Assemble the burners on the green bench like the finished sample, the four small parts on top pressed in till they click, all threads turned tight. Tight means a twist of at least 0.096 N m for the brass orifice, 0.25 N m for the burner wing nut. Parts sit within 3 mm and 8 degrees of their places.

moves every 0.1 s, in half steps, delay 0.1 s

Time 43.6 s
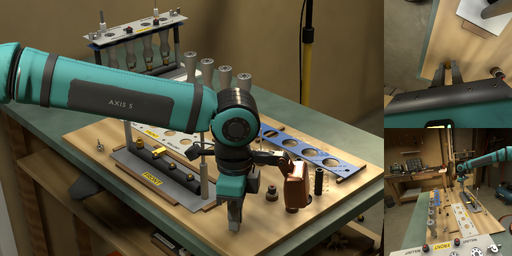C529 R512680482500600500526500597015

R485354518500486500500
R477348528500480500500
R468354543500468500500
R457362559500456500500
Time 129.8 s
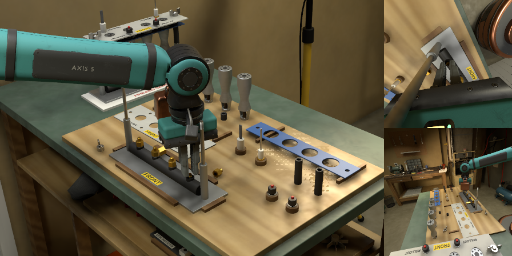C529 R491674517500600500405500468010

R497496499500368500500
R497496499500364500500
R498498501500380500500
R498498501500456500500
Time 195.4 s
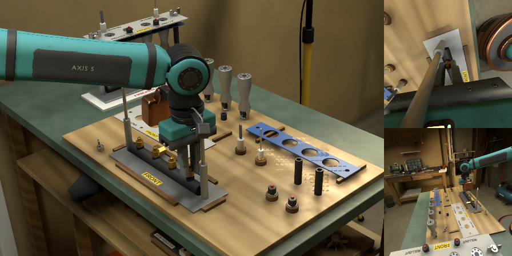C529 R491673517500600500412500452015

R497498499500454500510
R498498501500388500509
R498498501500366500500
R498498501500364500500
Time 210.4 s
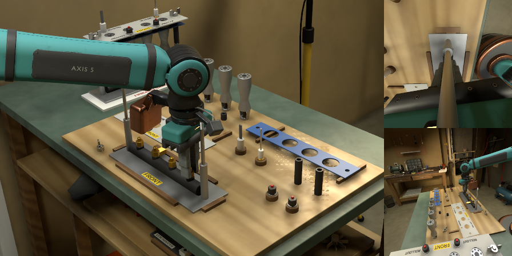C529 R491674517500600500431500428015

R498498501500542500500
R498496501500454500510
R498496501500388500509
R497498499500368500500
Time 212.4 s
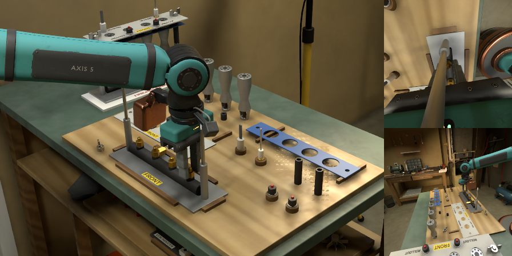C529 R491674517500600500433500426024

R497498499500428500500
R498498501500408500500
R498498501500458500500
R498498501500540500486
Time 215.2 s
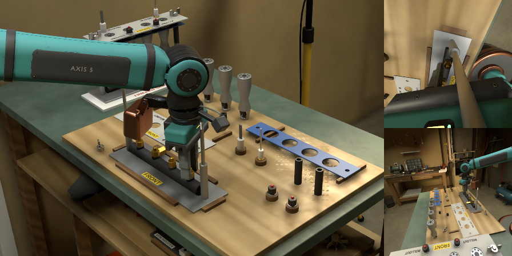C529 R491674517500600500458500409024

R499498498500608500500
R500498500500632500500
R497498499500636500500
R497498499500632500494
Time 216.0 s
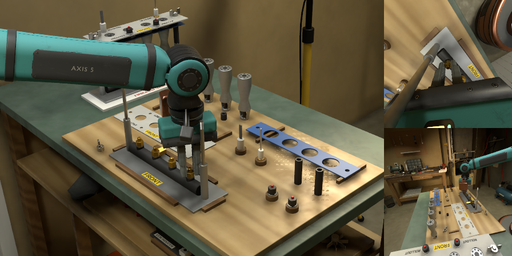C529 R491674517500600500402500479015

hold
R497498499500502500510
R497498499500498500509
R497498499500468500500
R497498499500432500500
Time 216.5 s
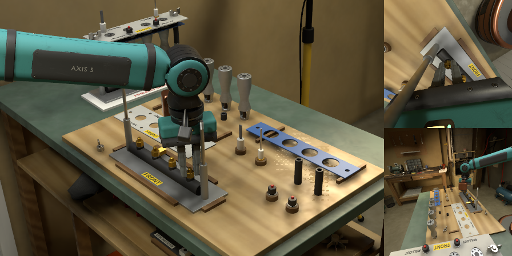C529 R491674517500600500402500481015

R497498499500406500500
R500496500500398500500
R500496500500396500500
R498498501500396500500
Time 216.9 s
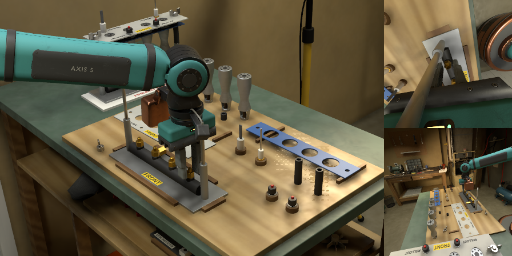C529 R491674517500600500417500444024

R497498499500396500500
R497498499500410500500
R497498499500480500500
R498498501500558500486
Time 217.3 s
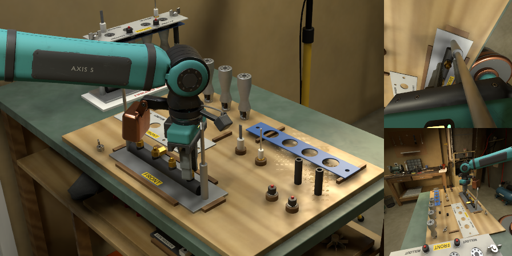C529 R491674517500600500473500404024

R498498501500616500500
R498498501500634500500
R497496499500636500500
R497496499500620500494
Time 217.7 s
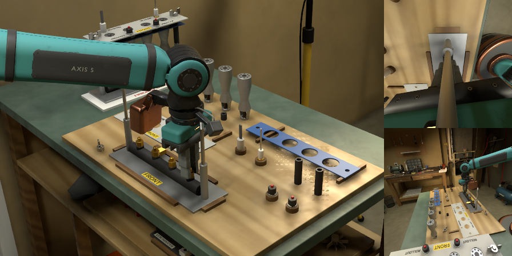C529 R491674517500600500431500428015

R497496499500542500500
R497496499500454500510
R497496499499388498509
R497498499499368498500
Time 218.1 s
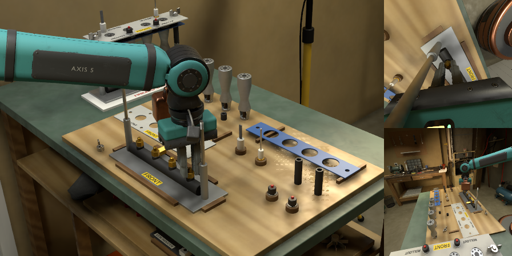C529 R491674517500600501410500457023

R498498501500364500500
R498498501500380500500
R500498500500456500500
R497498499498546501486
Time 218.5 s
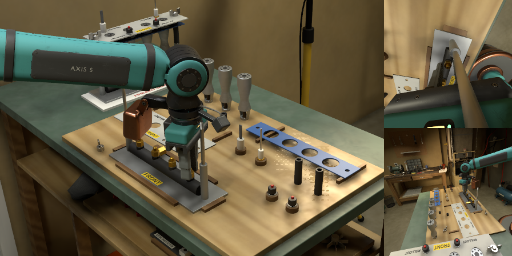C529 R491674517500600501468501405024

R497498499498612501500
R498498501500634500500
R498498501500636500500
R498498501500620500494
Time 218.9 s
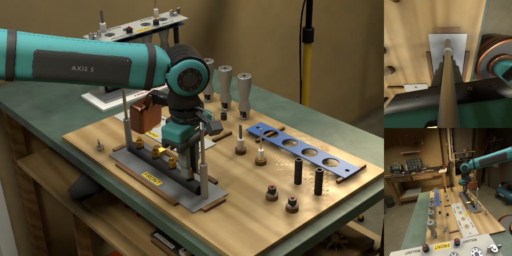C529 R491674517500600500431500428016

R497498499500544500500
R498498501500466500500
R497498499502450499504
R498498501500472500500
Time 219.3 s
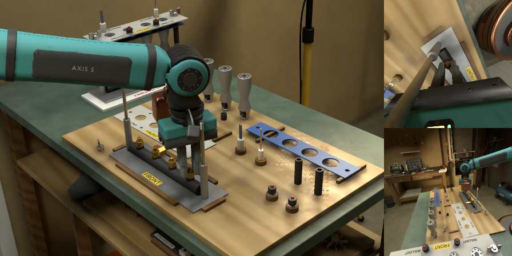C529 R491674517500600500409500458016

hold
hold
R497498499500512500490
R497498499500526500500
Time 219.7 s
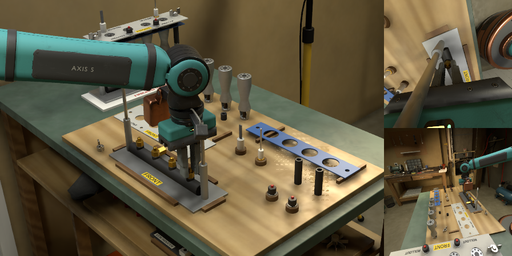C529 R491674517500600500415500448015

R497498499500538500500
R498498501500540500500
R498498501500528500500
hold
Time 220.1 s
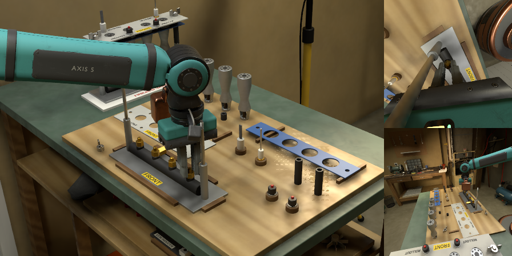C529 R491674517500600500407500463015

hold
hold
R499498498500504500514
hold
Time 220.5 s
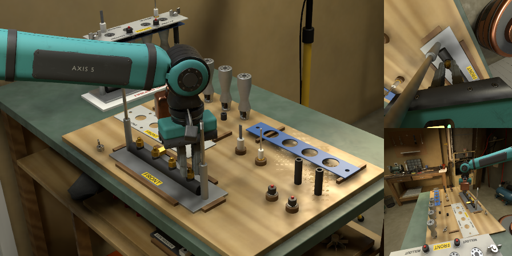C529 R491674517499600500405499468016

hold
hold
R498492501
R498472501
R498446501
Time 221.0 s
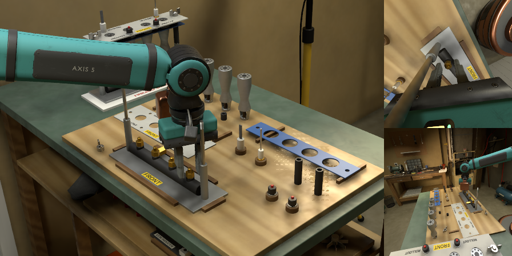C529 R492674517499600500405499470030

R496420500
R500406500499502498500
R524418501499516498500
R553440503500532500503
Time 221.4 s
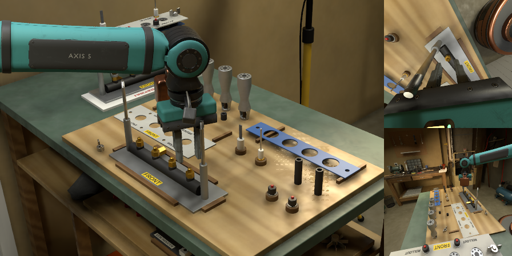C529 R491662517500600500405500470030

R592470505500556500500
R620488504500572500500
R635502506500582500500
R640510506499584498500
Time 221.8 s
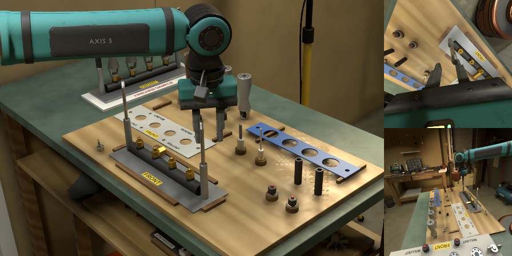C529 R502654517500600500400500492033

R640520506499584498500
R637526505499582498500
R630534505501578497500
R616540506499570498500
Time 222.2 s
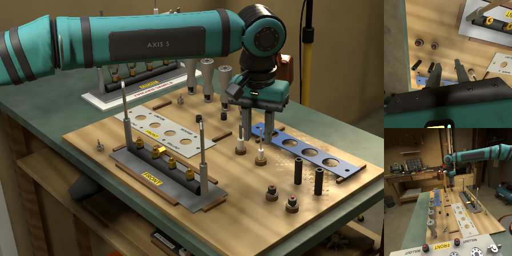C529 R527657519499600500409500542033

R585540504499552498500
R554538504499534498500
R524524501
R506508501501506497500
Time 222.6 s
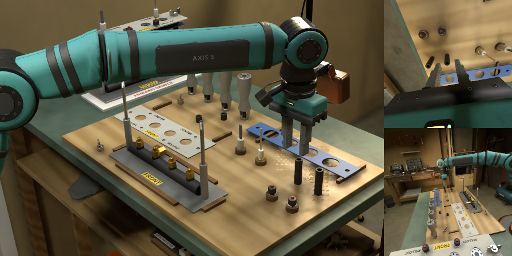C529 R547664519499600500433500574033

hold
hold
R498498501
hold
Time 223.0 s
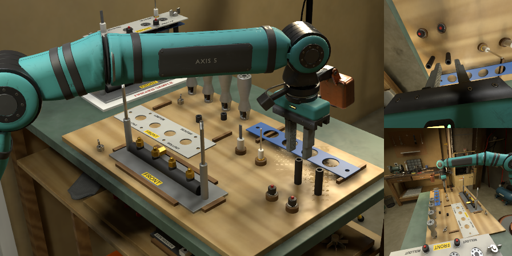C529 R549666519500600500437500577033

hold
R498516501
R499532503
R499542503
R498534504
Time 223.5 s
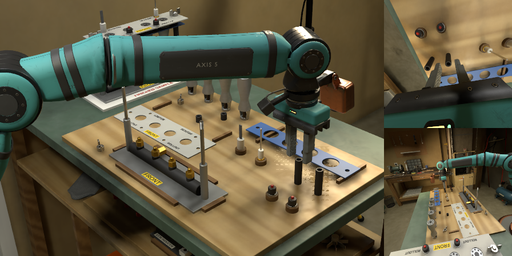C529 R549670520500600500437500577033

R497518502
hold
R497498499
R497498499500500500467
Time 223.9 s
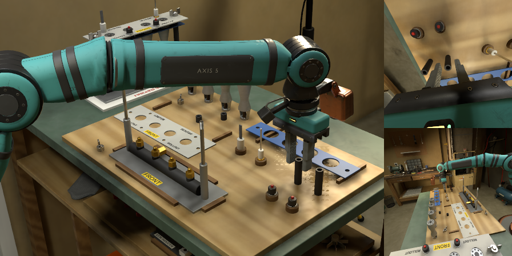C529 R549674520500600500437500577033

hold
hold
hold
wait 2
R498476501
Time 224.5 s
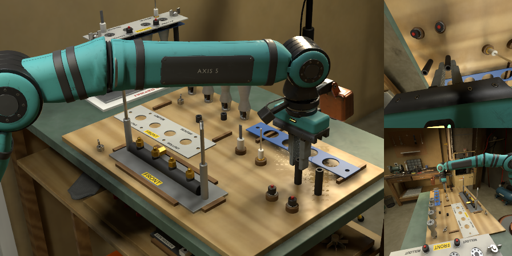C529 R549674520500600500437500577015

R494450501
R476418496
R453398492
R427388484
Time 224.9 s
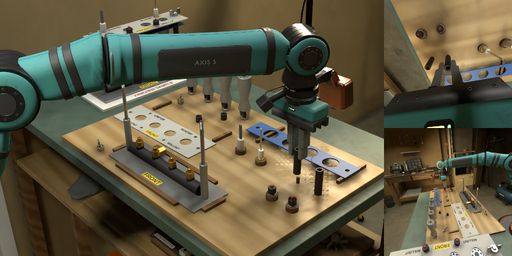C529 R547665519500600500437500577015

R411386482
R400392479
R395396478
R389402476
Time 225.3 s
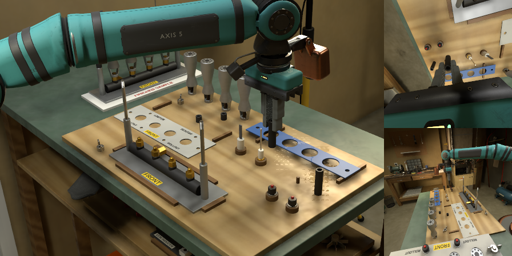C529 R532646516501600500437500577015

R387404476
R386412474
R391420475
R406438478
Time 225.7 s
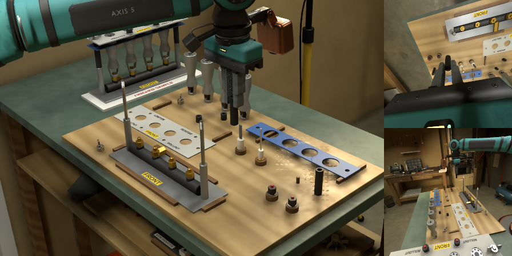C529 R515632512501600500437500577015

R427458484
R449484489
R466502495
R482506497
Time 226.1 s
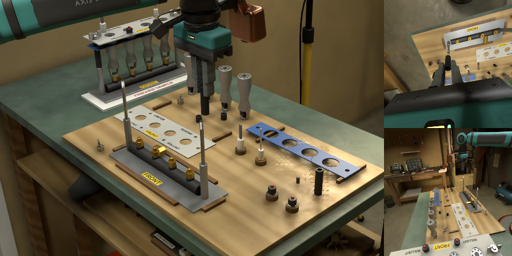C529 R500624508500600500437500577015

R490504499
hold
hold
hold
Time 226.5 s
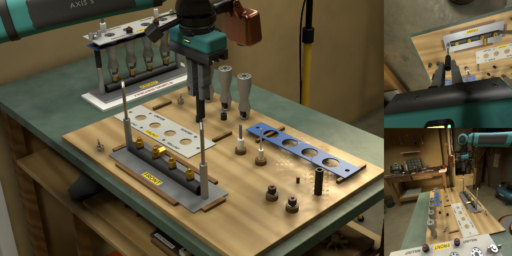C529 R499625508500600500437500577015

R498500501
R500506500
R500510500
R497512499
R497512499
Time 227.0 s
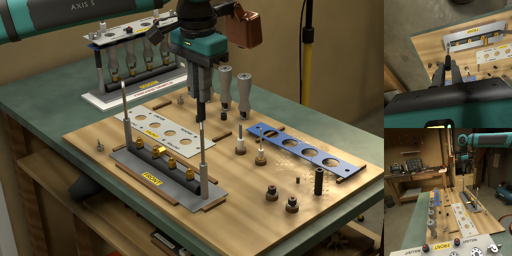C529 R499626508500600500437500577015

R496514500
R498526501
R498542501
R497564499
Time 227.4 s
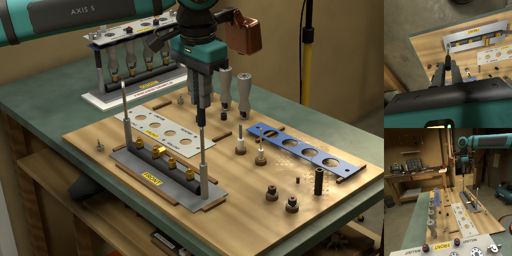C529 R499630508500600500437500577015

R497582499
R497586499
R497578499
R497556499
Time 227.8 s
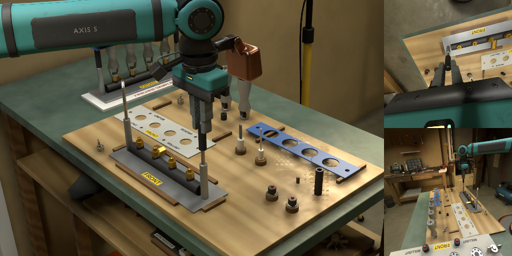C529 R499645508500600500437500577015

R497536499
R498516501
hold
hold
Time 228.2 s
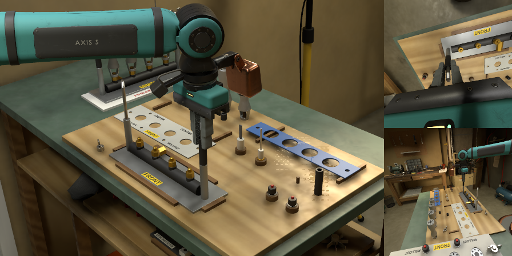C529 R499651508500600500437500577015

R498498501500500500515
hold
hold
hold
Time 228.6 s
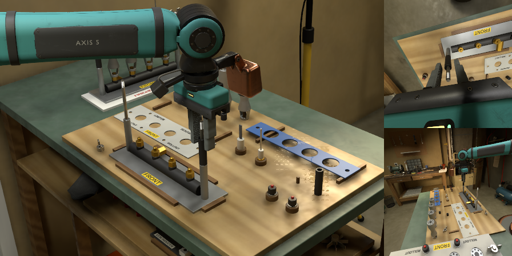C529 R499651508500600500437500577030

R496494500
R497474499
R497448499
R503422501
R514414501
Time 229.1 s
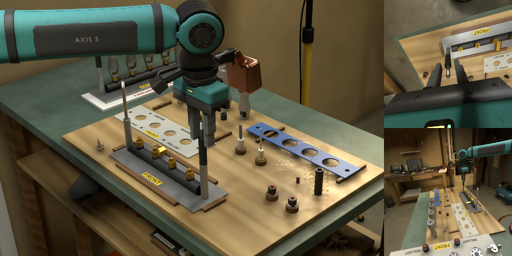C529 R499648508500600500437500577030

R548434501
R583464501500500500503
R617506503
R633534503
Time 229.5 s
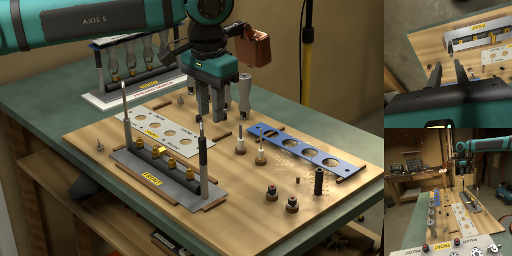C529 R506636508500600500437500577033

R639556501
R637566501
R632574501
R626580503
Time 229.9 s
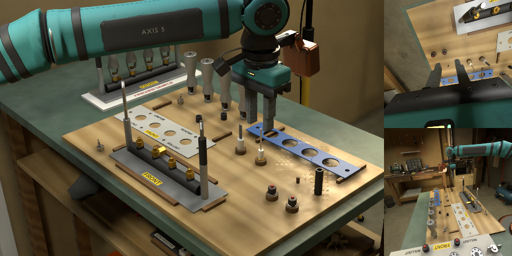C529 R527642508500600500437500577033

R614584503
R600582502
R572570503
R543554502
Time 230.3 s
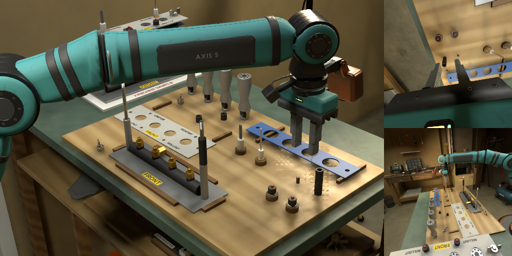C529 R551659509500600500437500577033

R517528501
R503510501
hold
hold
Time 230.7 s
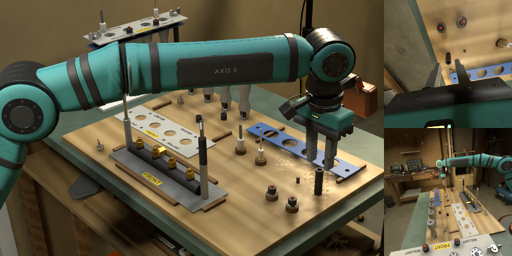C529 R557666509500600500437500577033

hold
R498514504
R498532504
R498540504
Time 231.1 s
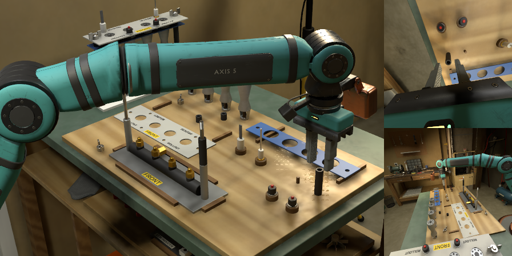C529 R557667509500600500437500577033

R498534501
R497518499
hold
hold
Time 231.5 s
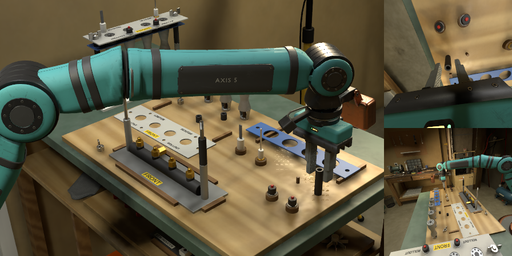C529 R557674509500600500437500577033

R497496502500500500467
hold
hold
R498496501
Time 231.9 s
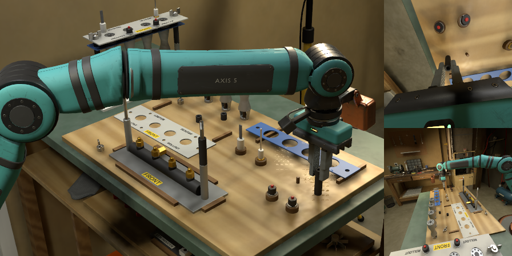C529 R557674509500600500437500577015

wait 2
R498476501
R494454501
R475434513
R449428524
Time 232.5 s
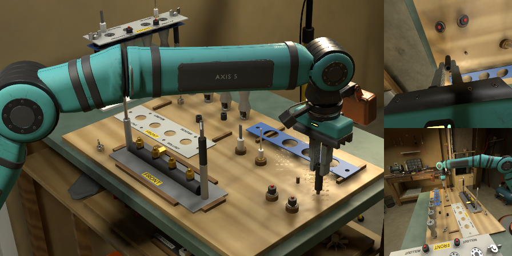C529 R557670509500600500437500577015

R419422540
R399422550
R386424558
R381428561
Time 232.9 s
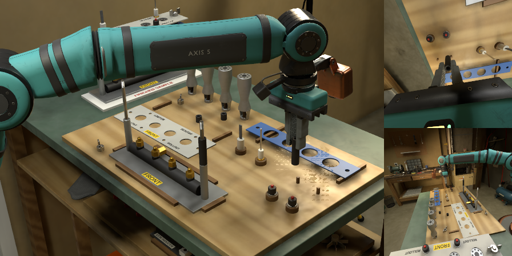C529 R543657516500600500437500577015

R378434561
R378436561
R378438561
R376438562
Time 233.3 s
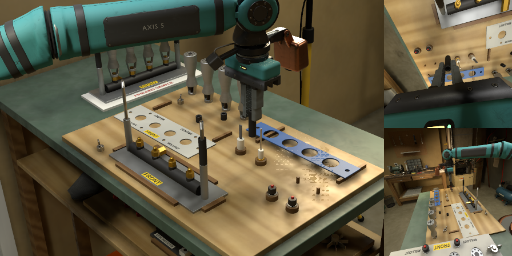C529 R522645527500600500437500577015

R374440563
R373442561
R374446563
R374446563
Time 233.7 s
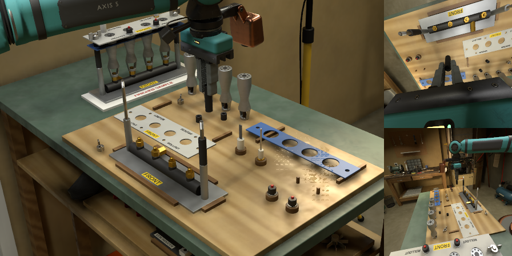C529 R500635538500600500437501577015

R373450564
R373450564
R372456562
R375462560
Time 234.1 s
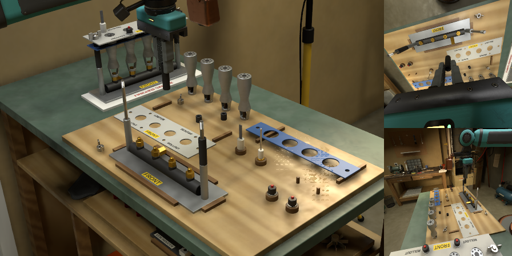C529 R478627549500600500437501577015

R388472555
R408484545
R437500531
R460512520
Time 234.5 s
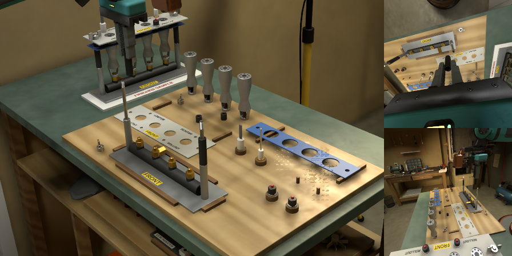C529 R459623558500600500437501577015

R482514509
R492508502
hold
hold
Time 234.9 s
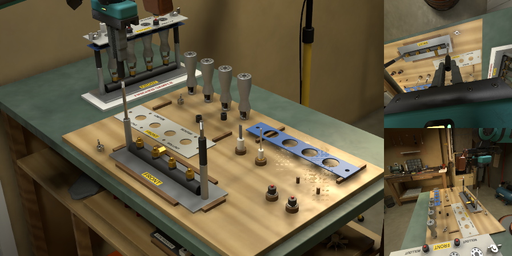C529 R456625560500600500437500577015

hold
hold
hold
R498498497
R500498496
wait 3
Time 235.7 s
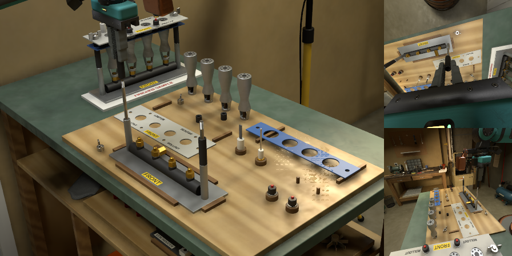C529 R456625560500600500437500577015

R497500499
R497504499
R497510499
R497512499
R499512498
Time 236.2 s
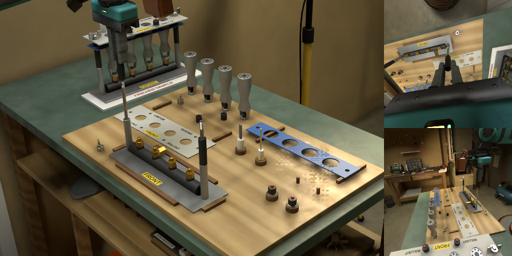C529 R456627560500600500437500577015

R499514498
R499526498
R497542499
R497564499
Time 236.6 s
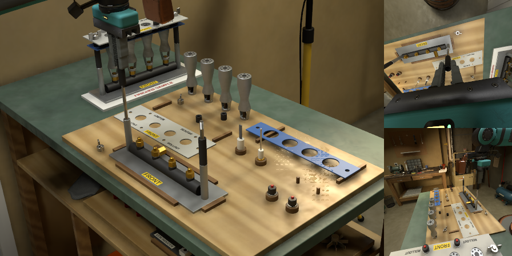C529 R456630560500600500437500577015

R499582498
R499586498
R499578498
R499558498
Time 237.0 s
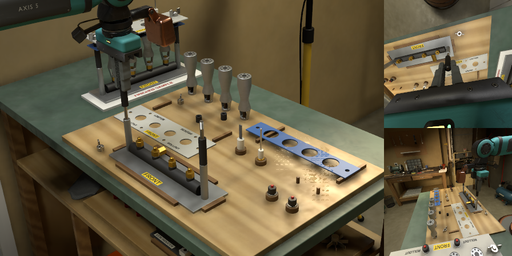C529 R456643560500600500437500577015

R499538498
R499518498
hold
hold
